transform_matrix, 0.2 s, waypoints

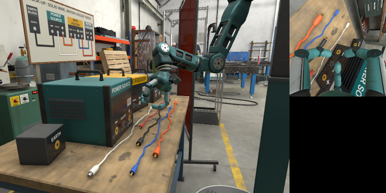R 314 432 157, 18 68 -71, 74 38 55, 36, tips 0 -26 136, 23 13 137, -23 13 137. Base. Camera -84 1007 344, 56 -80 -22, -82 -58 -1
matrix: -0.644 0.744 0.179 0.314 0.630 0.383 0.676 0.432 0.435 0.548 -0.715 0.157; gripper: 0.036; thumb: 0.000 -0.026 0.136; index: 0.023 0.013 0.137; middle: -0.023 0.013 0.137
base: 0.000 0.000 0.000

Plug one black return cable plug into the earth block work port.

matrix: -0.643 0.744 0.178 0.314 0.630 0.383 0.676 0.432 0.435 0.547 -0.715 0.136
